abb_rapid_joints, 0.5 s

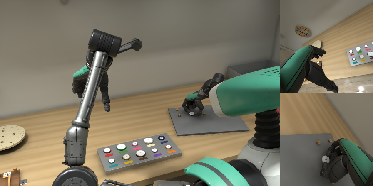R joints 97 61 -80 93 -106 57 -159, 643 -279 856, 1 1 -100, 97 24 1, 9, tips 17 29 107, 18 63 108, 6 44 67, -10 41 60, -21 40 54. L joints 121 59 -49 102 84 -115 38, 467 284 1185, 0 0 -100, -100 0 0, 96, tips 15 12 123, 21 -106 124, 4 -106 125, -13 -107 122, -28 -104 102. Torso joints 146. Base. Camera -242 613 1578, 75 -50 -44, -57 -82 -3
T_ROB_R: MoveAbsJ [96.7,61.3,-79.9,92.7,-105.6,57.4,-159.4], vmax, fine, tool0;
T_ROB_R: g_MoveTo 9.2;
T_ROB_R: Set_thumb [17.2,28.9,107.0];
T_ROB_R: Set_index [18.1,62.9,108.2];
T_ROB_R: Set_middle [6.4,43.5,67.2];
T_ROB_R: Set_ring [-9.8,40.8,59.8];
T_ROB_R: Set_little [-21.3,40.4,54.3];
T_ROB_L: MoveAbsJ [121.3,58.8,-48.8,101.8,83.8,-114.8,37.8], vmax, fine, tool0;
T_ROB_L: g_MoveTo 96.0;
T_ROB_L: Set_thumb [15.0,12.0,123.1];
T_ROB_L: Set_index [21.1,-105.7,124.2];
T_ROB_L: Set_middle [4.0,-106.2,125.3];
T_ROB_L: Set_ring [-12.5,-106.9,121.5];
T_ROB_L: Set_little [-28.1,-104.4,102.2];
Set_torso [146.4];
Set_base [0.0,0.0,0.0];

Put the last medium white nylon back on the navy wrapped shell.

T_ROB_R: MoveAbsJ [99.2,60.0,-78.6,95.5,-106.0,61.7,-156.2], vmax, fine, tool0;
T_ROB_R: g_MoveTo 5.8;
T_ROB_R: Set_thumb [17.2,29.6,105.7];
T_ROB_R: Set_index [18.2,59.5,106.7];
T_ROB_R: Set_middle [6.4,43.5,67.1];
T_ROB_R: Set_ring [-9.9,41.1,59.5];
T_ROB_R: Set_little [-20.6,40.4,54.7];
